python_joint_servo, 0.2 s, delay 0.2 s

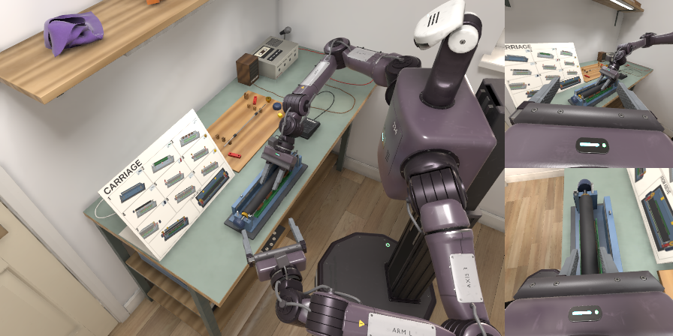R joints 70 55 -90 117 -35 -10 -104, 472 -29 74, 32 63 -71, 89 -45 0, 40. L joints -27 64 36 112 -50 51 -129, 443 276 268, 36 -93 -10, -93 -36 1, 110. Torso joints 685. Base. Camera 384 748 1032, 12 -66 -75, -99 -12 -5
right.servo_j([1.225, 0.959, -1.565, 2.043, -0.604, -0.181, -1.815])
right.gripper.move(0.040)
left.servo_j([-0.474, 1.112, 0.633, 1.948, -0.881, 0.884, -2.259])
left.gripper.move(0.110)
torso.move(0.685)
base.move(0.000, 0.000, 0.000)

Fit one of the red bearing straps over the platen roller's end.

right.servo_j([1.338, 0.981, -1.495, 2.038, -0.769, -0.071, -1.745])
left.servo_j([-0.473, 1.113, 0.630, 1.947, -0.879, 0.884, -2.258])
